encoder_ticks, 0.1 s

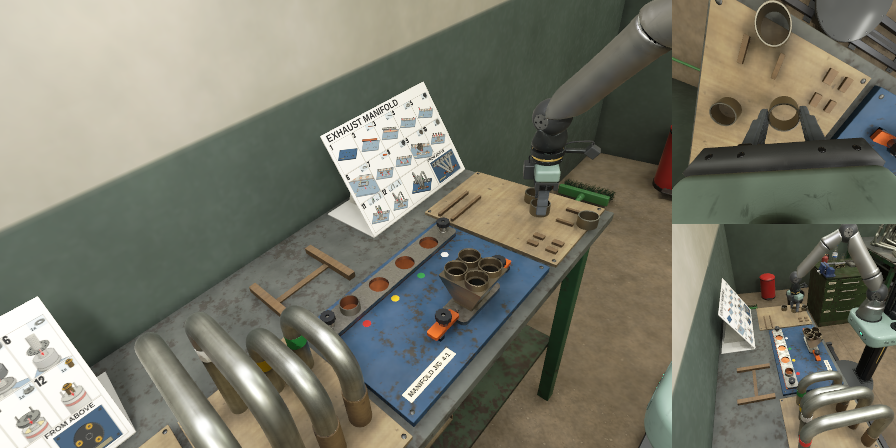R joints 37 33 18 109 -15 41 -41, 488 -190 52, -1 0 -100, -51 86 1, 44. Torso joints 535. Base. Camera 133 662 675, 67 -47 -58, -66 -74 -16
2467,2426,2249,3288,1875,2511,1580,44,535,0,0,2048

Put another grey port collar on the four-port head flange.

2396,2420,2250,3283,1878,2527,1649,34,535,0,0,2048
